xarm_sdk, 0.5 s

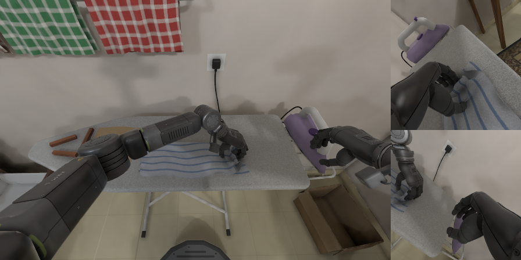R 331 -341 1083, 25 4 -97, 95 17 26, 29, tips 15 25 125, 21 69 125, 4 69 125, -12 69 122, -28 71 109. L 443 -142 898, -1 0 -100, 0 100 0, 50, tips 15 -14 125, 21 -79 125, 4 -79 126, -12 -80 121, -27 -81 110. Base. Head 0 49. Camera 69 -3 1479, 66 0 -75, 0 -100 0
right.set_servo_cartesian([330.7, -340.5, 1083.2, 165.1, 0.1, 99.8])
right.set_gripper_position(259)
right.move_thumb(15.3, 24.6, 124.6)
right.move_index(20.6, 68.6, 125.3)
right.move_middle(4.1, 69.1, 125.4)
right.move_ring(-12.3, 69.2, 121.6)
right.move_little(-27.9, 71.2, 108.8)
left.set_servo_cartesian([442.9, -142.5, 898.5, 180.0, -0.5, -179.9])
left.set_gripper_position(442)
left.move_thumb(15.3, -14.5, 124.7)
left.move_index(21.1, -79.5, 125.3)
left.move_middle(4.3, -79.2, 125.6)
left.move_ring(-12.3, -79.8, 121.5)
left.move_little(-27.2, -81.4, 109.6)
base.move(0.0, 0.0, 0.0)
head.move(0.0, 48.8)

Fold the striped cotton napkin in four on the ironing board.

right.set_gripper_position(260)
right.move_thumb(15.4, 24.5, 124.6)
right.move_index(20.5, 68.7, 125.3)
right.move_middle(4.1, 69.4, 125.7)
right.move_ring(-12.2, 69.2, 121.6)
right.move_little(-27.9, 71.4, 108.8)
left.set_servo_cartesian([442.9, -143.1, 893.4, 180.0, -0.4, -179.9])
left.set_gripper_position(443)
left.move_thumb(15.2, -14.6, 124.7)
left.move_index(20.6, -80.0, 125.1)
left.move_middle(3.9, -79.7, 125.6)
left.move_ring(-12.4, -79.8, 121.3)
left.move_little(-27.5, -81.1, 109.7)
head.move(0.2, 48.8)
